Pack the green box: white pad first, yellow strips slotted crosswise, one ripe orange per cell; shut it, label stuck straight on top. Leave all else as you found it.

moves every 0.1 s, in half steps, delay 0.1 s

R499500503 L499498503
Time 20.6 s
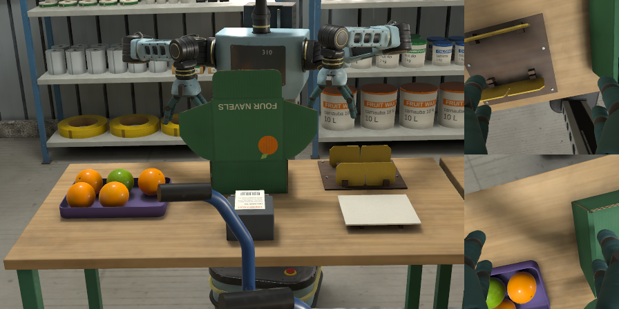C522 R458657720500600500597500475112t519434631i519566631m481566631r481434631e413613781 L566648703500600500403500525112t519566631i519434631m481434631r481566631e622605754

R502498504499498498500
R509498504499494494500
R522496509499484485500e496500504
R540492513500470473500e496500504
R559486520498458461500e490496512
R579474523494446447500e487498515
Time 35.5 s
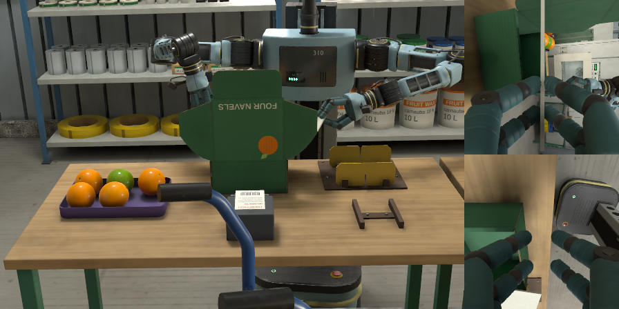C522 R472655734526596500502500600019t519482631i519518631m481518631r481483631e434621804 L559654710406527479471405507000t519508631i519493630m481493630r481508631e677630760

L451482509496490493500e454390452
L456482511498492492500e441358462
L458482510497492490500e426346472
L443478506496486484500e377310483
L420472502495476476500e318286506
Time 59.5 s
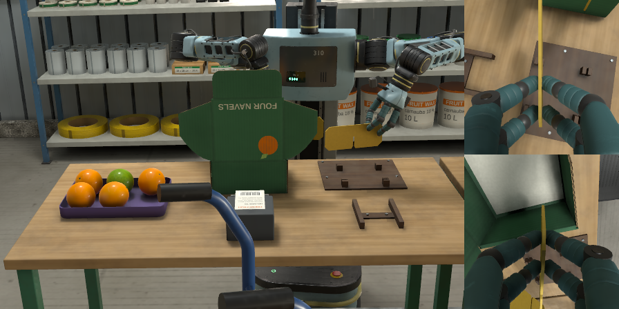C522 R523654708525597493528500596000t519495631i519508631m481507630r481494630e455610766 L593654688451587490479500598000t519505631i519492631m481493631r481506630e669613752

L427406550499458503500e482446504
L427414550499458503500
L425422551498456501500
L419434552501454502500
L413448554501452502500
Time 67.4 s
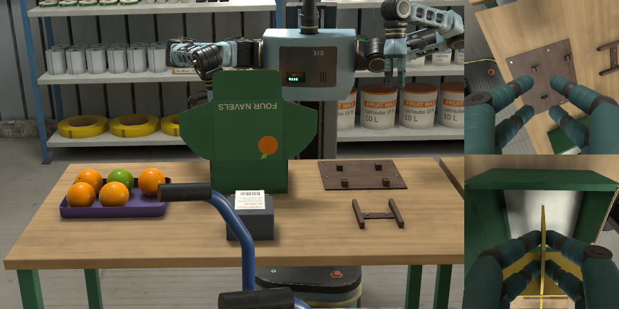C522 R490657699525597501500499600000t519495631i519508631m481507630r481494630e450615770 L615632718499597476470477407016t519516631i519484631m481484631r481516631e677604769

R501498502
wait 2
R501518502
R499540503498500501500
R499560503
R498570501e496522500
R499576503e496524500
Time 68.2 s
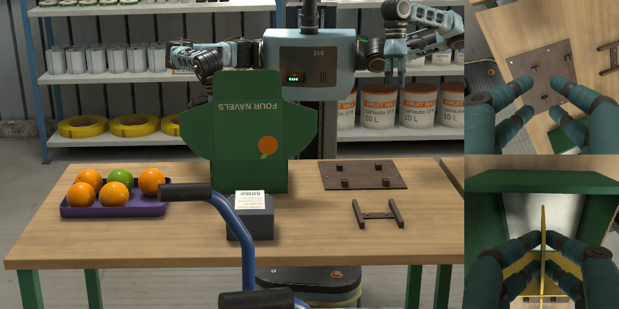C522 R490662699525597500500500600000t519495631i519508631m481507630r481494630e450617770 L615632718500597476470477407016t519516631i519484631m481484631r481516631e677604769

R499578503e497522499
R499574503
R499568503
R499554503
R502542504
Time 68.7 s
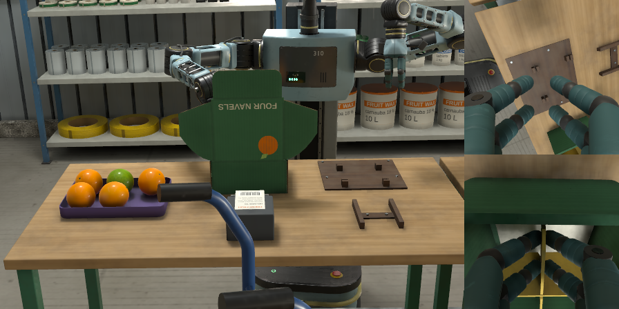C522 R490678699525597500500500600000t519495631i519508631m481507630r481494630e449622770 L615632718500597476470477407016t519516631i519484631m481484631r481516631e677605769

R501524502
R501512502
hold
hold
R499498503
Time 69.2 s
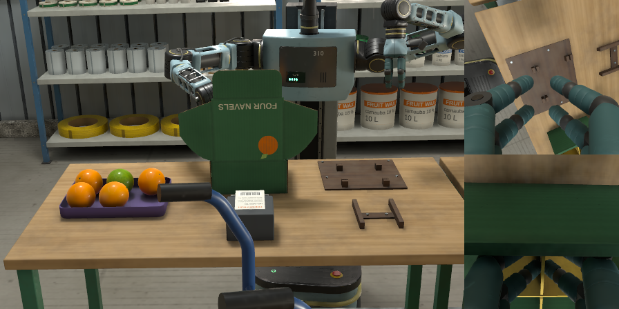C522 R490684699525597500500500600000t519495631i519508631m481507630r481494630e449625770 L615632718500597476470477407016t519516631i519484631m481484631r481516631e677604769

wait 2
Rt500508497i500485493m500487494r500514493
Rt500503499i500495498m500495498r500505498
Rt500499500i500501500m500501500r500499500
Rt500497500i500503500m500503500r500497500
Rt500495500i500505500m500505500r500495500
Rt500491500i500508500m500508500r500492500
Rt500493500i500504500m500505500r500494500
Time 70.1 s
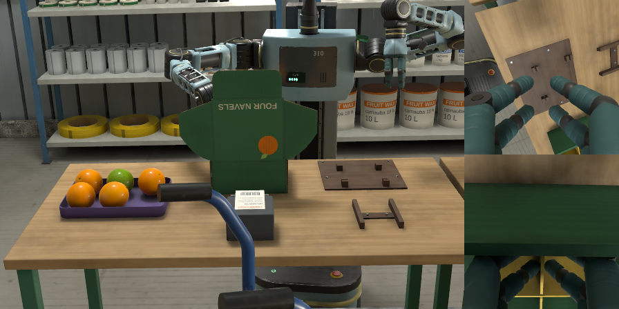C522 R490684699525597500500500600007t519490631i519513631m481512631r481490631e449625770 L615632718500597476470477407016t519516631i519484631m481484631r481516631e677604769

hold
hold
hold
hold
hold
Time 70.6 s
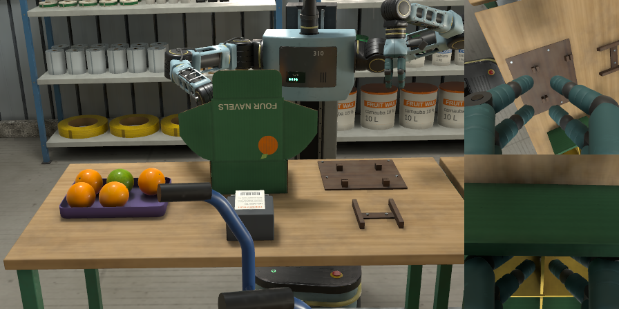C522 R490684699525597500500500600016t519484631i519516631m481516631r481485631e449625770 L615632718500597476470477407016t519516631i519484631m481484631r481516631e677604769

hold
hold
R504476503
R507452501
R507426501
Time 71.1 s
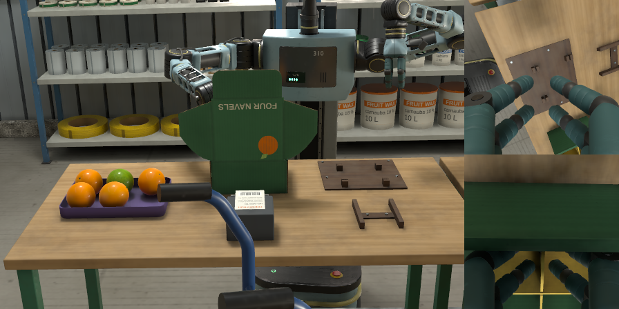C522 R490682699525597500500500600016t519484631i519516631m481516631r481485631e449624770 L615632718500597476470477407016t519516631i519484631m481484631r481516631e677604769

R502414504
R482414509499508503500e495466512
R459422516500518504500e487466522
R432438525500532509500e475472539
R411452531500540513500e469482549
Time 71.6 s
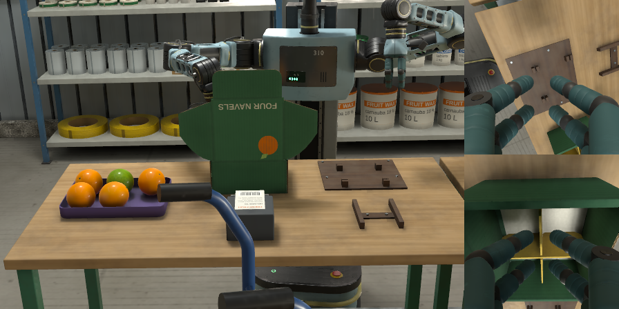C522 R487666700523597498506501600016t519484631i519516631m481516631r481485631e448618772 L615632718500597476470477407016t519516631i519484631m481484631r481516631e677604769

R399462535499546516500e467488555
R394466535499548516500e470490555
R393468536499550516500e473492554
R398470533499546516500
R428478525501534511500
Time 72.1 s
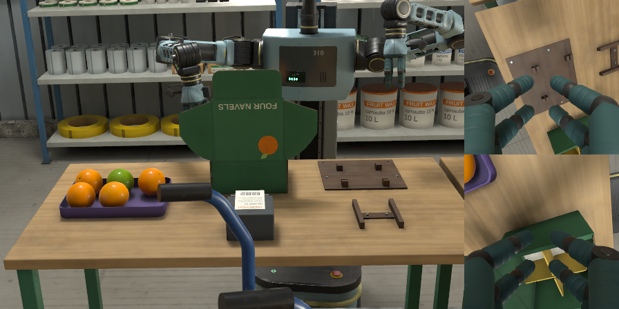C522 R465658707511599491539504592016t519484631i519516631m481516631r481485631e441615784 L615632718500597476470477407016t519516631i519484631m481484631r481516631e677604769

R462488514501518506500
hold
hold
hold
hold
B502497502
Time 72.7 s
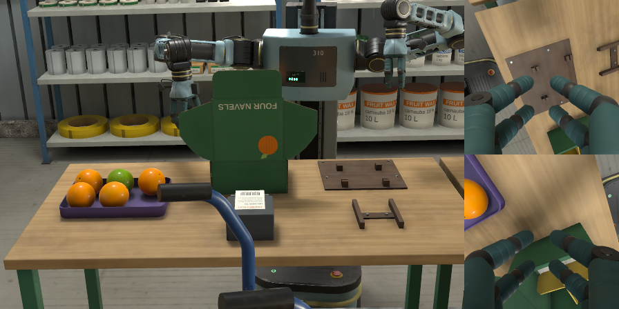C522 R458656709506599491549505587016t519484631i519516631m481516631r481485631e439615788 L615632718500597476470477407016t519516631i519484631m481484631r481516631e677604769

B506488506
B513475513
B520462519
L488498499499500498500 B525454523
B527450525
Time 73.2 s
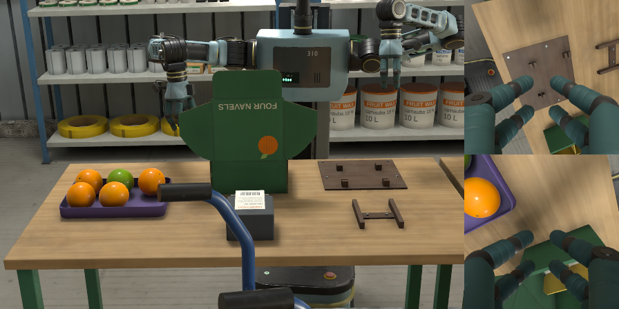C522 R453655702506599491545506589016t519484631i519516631m481516631r481485631e430615779 L610633717500597476473477406016t519516631i519484631m481484631r481516631e668604769

B528449525
B526452524
B522460521
B516470515
B509482509
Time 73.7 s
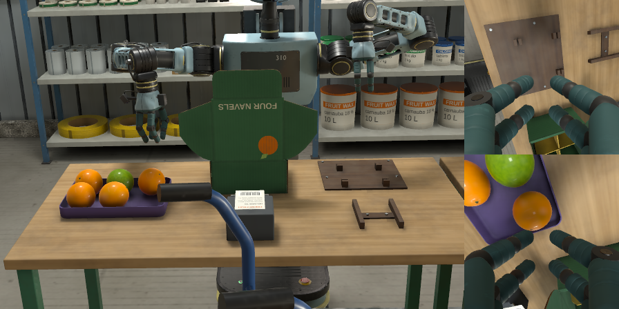C522 R435656681507599492537505593016t519484631i519516631m481516631r481485631e407615757 L589632711503597476482477404016t519516631i519484631m481484631r481516631e645605769

hold
hold
hold
hold
hold
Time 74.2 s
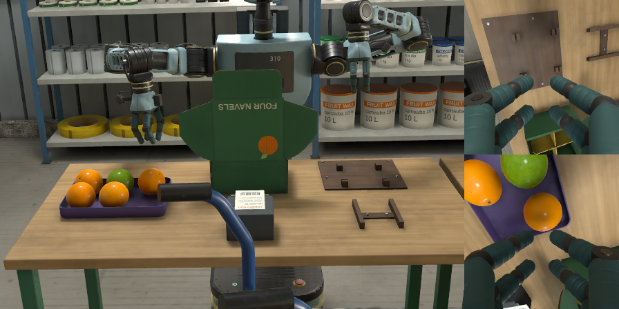C522 R434655679507599491536506593016t519484631i519516631m481516631r481485631e403615753 L588632711503597476483477404016t519516631i519484631m481484631r481516631e641605769

hold
hold
hold
hold
hold
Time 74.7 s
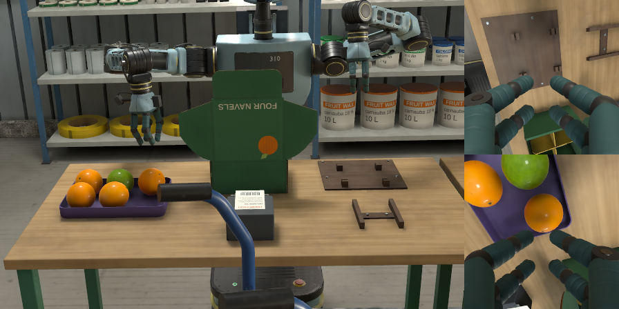C522 R433656678507599491536505593016t519484631i519516631m481516631r481485631e403615753 L587632710503597476483477404016t519516631i519484631m481484631r481516631e641604769

hold
R501530506500514504500t500490500i500509500m500510500r500490500
R500560509497526508500t500478500i500521500m500522500r500478500
R499582512498530510500t500472500i500528500m500528500r500471500
R500580509497526508500
